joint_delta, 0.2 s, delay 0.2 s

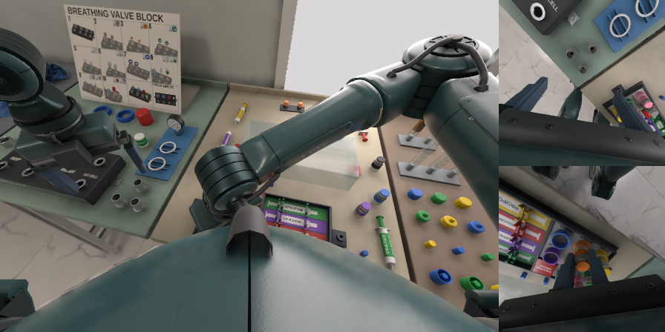R joints 92 6 -102 123 -105 78 -92, 271 47 908, 14 9 -99, -52 86 1, 23. L joints 100 72 -92 133 98 -94 85, 325 269 998, -1 1 -100, 41 -91 -1, 110. Torso joints 391. Base. Head 0 52. Camera 104 0 1312, 62 0 -79, 0 -100 0

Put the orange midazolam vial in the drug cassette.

R496499494499492497501495 B500500500 E500499
